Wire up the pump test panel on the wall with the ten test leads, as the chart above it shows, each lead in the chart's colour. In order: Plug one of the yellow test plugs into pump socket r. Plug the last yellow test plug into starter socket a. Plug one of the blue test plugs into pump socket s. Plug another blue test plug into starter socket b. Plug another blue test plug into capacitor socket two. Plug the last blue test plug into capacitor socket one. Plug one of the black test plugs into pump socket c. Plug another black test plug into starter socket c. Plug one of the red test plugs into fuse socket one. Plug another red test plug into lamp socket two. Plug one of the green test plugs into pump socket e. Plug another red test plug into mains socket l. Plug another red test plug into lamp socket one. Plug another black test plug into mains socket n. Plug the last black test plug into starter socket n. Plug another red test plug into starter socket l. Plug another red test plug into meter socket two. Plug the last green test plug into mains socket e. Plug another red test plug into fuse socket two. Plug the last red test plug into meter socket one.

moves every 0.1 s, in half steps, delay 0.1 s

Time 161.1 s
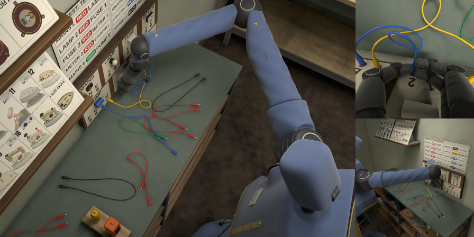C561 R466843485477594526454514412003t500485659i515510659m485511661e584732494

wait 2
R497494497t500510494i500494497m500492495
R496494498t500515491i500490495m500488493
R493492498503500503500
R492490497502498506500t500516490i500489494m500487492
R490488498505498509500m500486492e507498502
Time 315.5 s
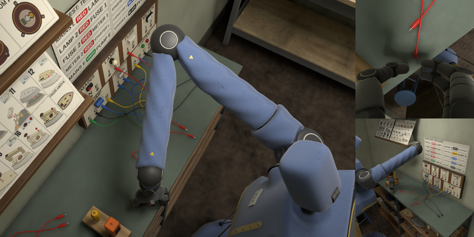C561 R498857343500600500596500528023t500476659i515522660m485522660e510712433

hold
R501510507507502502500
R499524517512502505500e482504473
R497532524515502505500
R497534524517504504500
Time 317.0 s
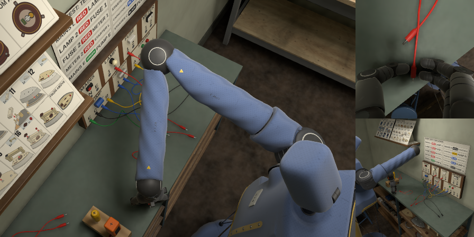C561 R497871350496599513597500526022t500477659i515522660m485521658e502719424

hold
Ri500495500
Rt500503500i500495500m500497502
Rt500503500i500495500m500497502
Rt500503500i500495500
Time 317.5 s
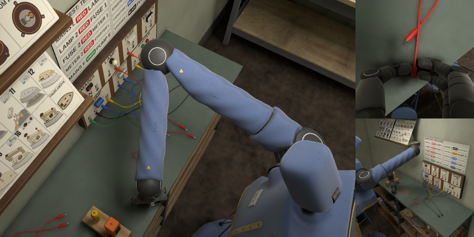C561 R497871350496599513597500526010t500483658i515515660m485516658e502719424

Rt500503500i500494500m500497502
Rt500501500i500494500m500497502
Rt500499500i500499499m500502502
Rt500503498i500497497m500499500
Rt500507496i500494496m500496499
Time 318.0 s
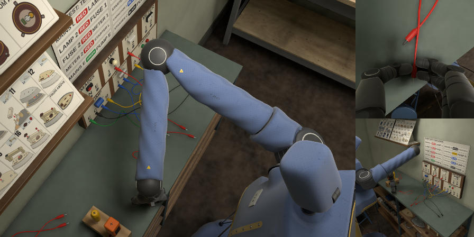C561 R497871350496599513597500526007t500483658i515511660m485515658e502719424

Rt500510495i500492495m500494498
R500498497i500492496
R500490497
R500484497t500507497e504484499
R502478499m500494498
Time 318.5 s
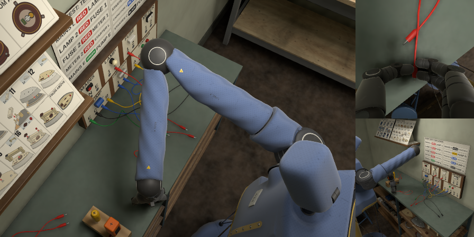C561 R497870350496599513597500526003t500487657i515510660m485514659e502718424

R503472497
R502466496
R500472497t500503499i500495498m500497499
Rt500501500i500497499m500498500
R500494497
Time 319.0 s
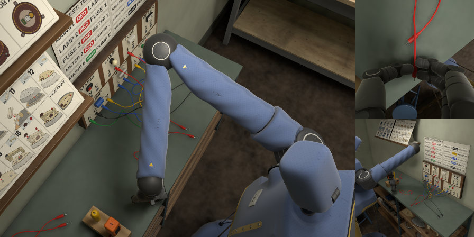C561 R497864350496599513597500526004t500486658i515510660m485514660e504713424

hold
Rt500503499
R502490499
R500474500500502500500
R497458505498508501500i500496499
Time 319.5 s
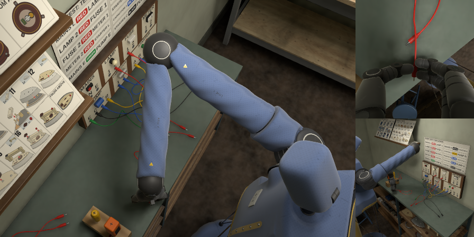C561 R497861350496599513597500525003t500486658i515510660m485514660e505711425

R492450512498516504500i500496498m500497499
R487446522497524505500t500504498e539462538
R481448530495534507500e545464548
R473450539492542509500t500505497i500495497m500496498
R470456545492546509500
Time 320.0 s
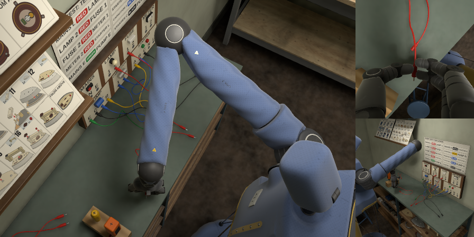C561 R492848357493599510600507500003t500486658i515509661m485513660e516702436

R467458550491550511500
R464460553491556514500t500506497i500493497m500495498e561492567
R464462556491558514500e562494565
R462462560489562515500t500507496i500493496m500494497e564500564
R459462562489564515500t500508495i500492495e561502561
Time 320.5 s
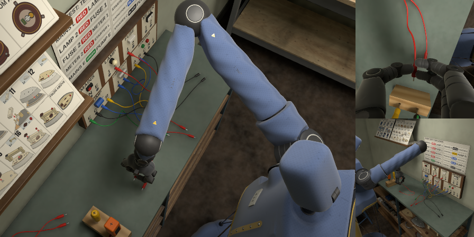C561 R482838372486599506585515450002t500486659i515509661m485513660e532699453

R456462565489566515500e556502552
R457460564491566514500t500509495i500491495m500493497e550500542
R457456564491568511500e546500537
R455452563489568509500t500510494e542496530
R456452565491566508500
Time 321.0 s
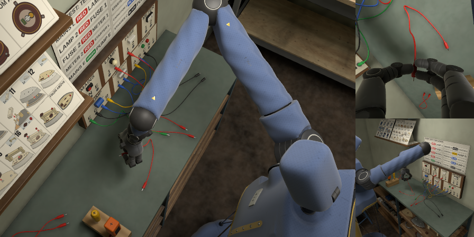C561 R470828390479598507538515409002t500486659i515509661m485512660e545698464

R457452564490566506500t500511493i500490494m500492496
R459454560488564508500
R462456557491562508500e524500516
R464458553492558507500e517494507
R463460548493552504500e510496505
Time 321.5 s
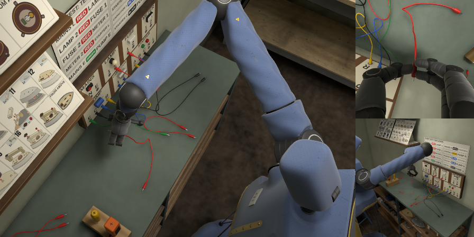C561 R459816407478597510480506402002t500486659i515509661m485512660e552697468

R464464547491548502500e505502506
R460472543494538502500
R456482541497528503500
R455490534498518501500
R457494527498510501500
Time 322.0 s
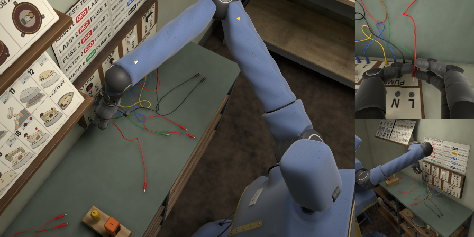C561 R448811419480597511450500413002t500486659i515509661m485512660e551698468

R465496520e485506492
R471498515
R478498508
R484498506
R493498504
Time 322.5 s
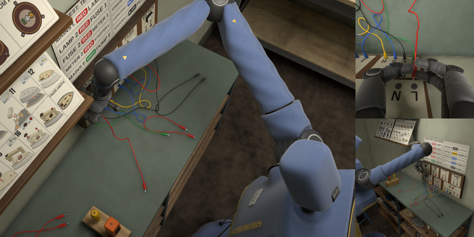C561 R440811423480597511449499414002t500486659i515509661m485512660e548699466

hold
hold
hold
hold
hold
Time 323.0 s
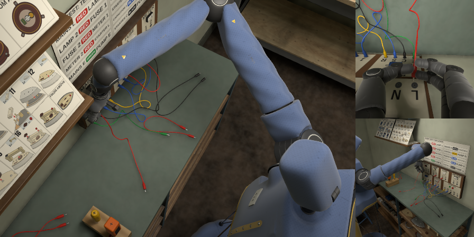C561 R440811423480597511449499414002t500486659i515509661m485512660e548699466

R500498497
hold
R493496498
R486496499
R483498502
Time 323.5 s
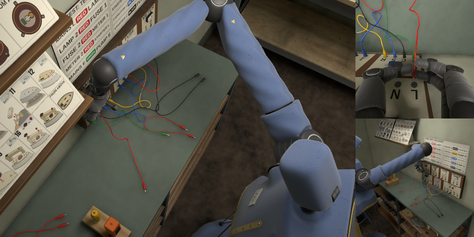C561 R438811424480597511449499414002t500486659i515509661m485512660e547699466

R484498503
R487498503
R491498502
R496498501
R497498500
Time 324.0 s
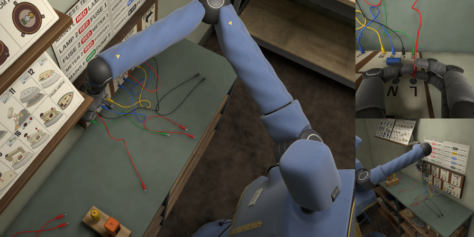C561 R435811425480597511449499414002t500486659i515509661m485512660e545700465

R499498498
hold
R500496497
hold
hold
hold
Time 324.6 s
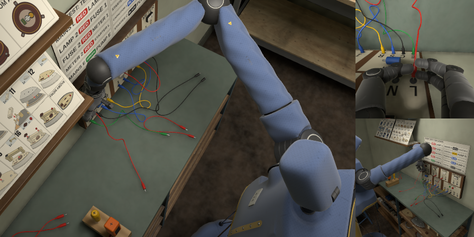C561 R434811425480597511449499414002t500486659i515509661m485512660e545700465

R499498498
hold
hold
hold
hold
R499494498501500502500t500510495i500491495m500494497
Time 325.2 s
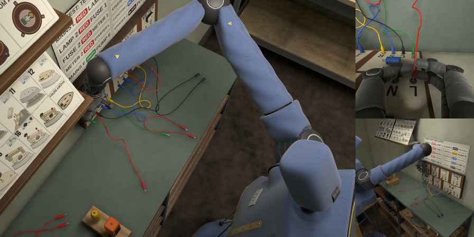C561 R434812425480597511449499414002t500486659i515509661m485512659e545700465

R499490498503498503500t500508496i500492496m500495498
R497486500504496505500i500493496
R497484500505496509500t500507496m500496498
R497484500506494510500
R496484501505494509500t500507496i500494497e511492504
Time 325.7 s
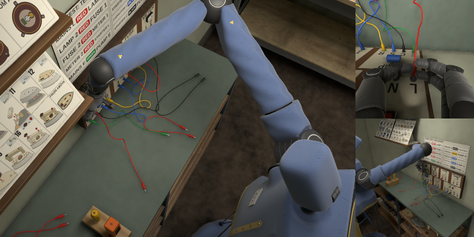C561 R434810426474596514452500412002t500486660i515509661m485512660e547699466

R494484500504496507500e507494502
R493488498t500507496
R495490497m500497499
R496492498501498502500
R496492498
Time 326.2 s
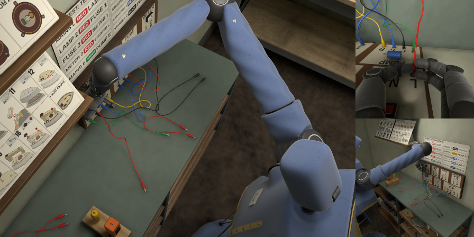C561 R433808426471595515453500411002t500485660i515509661m485510659e548698466

hold
hold
hold
hold
R497494497t500509494i500492496m500498499
R495494497t500515490i500488493m500493496
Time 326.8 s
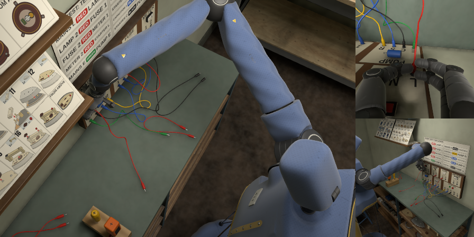C561 R433808426471595515454500411001t500485661i515509661m485509659e548697466

R493494498501500502500t500521485i500483489m500489493
R490492498503500503500i500482489m500489494
R489490496504498507500t500521485
R489488496504498510500t500522485i500481489
R487488498505498512500i500480489
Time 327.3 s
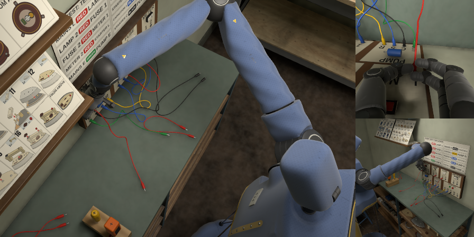C561 R433807427468593517453500412000t500486661i515509661m485500654e549698466

R487490498506498513500
R490494495506498513500t500522484i500479488m500495498
R490494495506500513500
R489496496508498512500
R487498498506498510500
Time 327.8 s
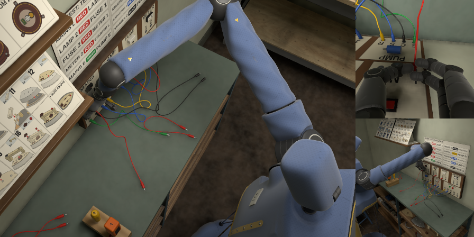C561 R432807427460589522453501412000t500486661i515509662m485499655e550698467

hold
hold
hold
R495496497
R502496496e511500506
hold
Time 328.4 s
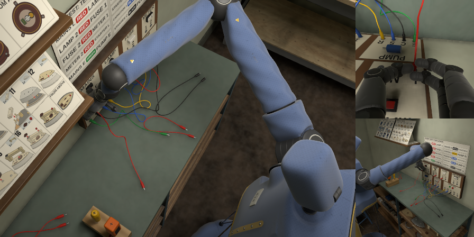C561 R432807427458588523453501412000t500486661i515509662m485499655e551698468

R502496496
hold
hold
Rt500520485i500482489m500498498
Rt500509493i500494494m500507502
Rt500496496i500507497m500518504
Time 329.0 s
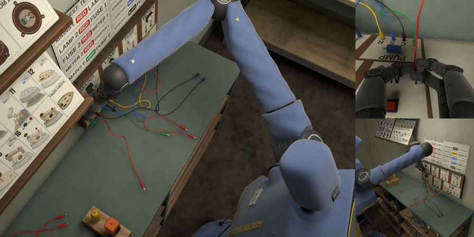C561 R432807427457588523453500412000t500487661i515510662m485501655e552698468

Rt500490498i500512498m500519504
Rt500488500i500513500m500516504
R502496496t500492501i500508501m500508502
Rt500498500
Ri500499500
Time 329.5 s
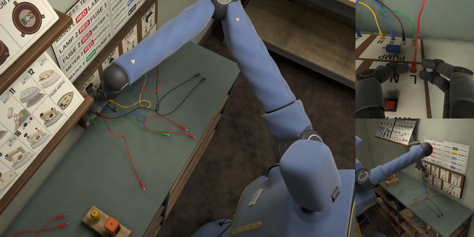C561 R432807427457587523454500411022t500477659i515522660m485521660e552698468

Ri500499500
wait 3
R513482491
R525466483
R539454474
R549456468500498500500e527474503
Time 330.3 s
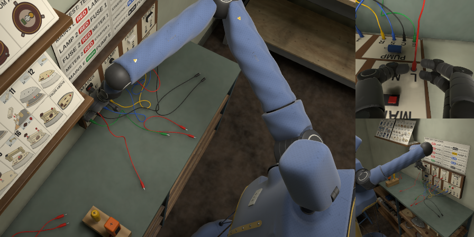C561 R435803425457587523454500411022t500477659i515521660m485521660e555695469

R563466456505488496500e530474503
R570484447508476491500e524480503
R562510443512458484500e513492502
R551532445517444480500e500502503
R542546445518436479500e491512502
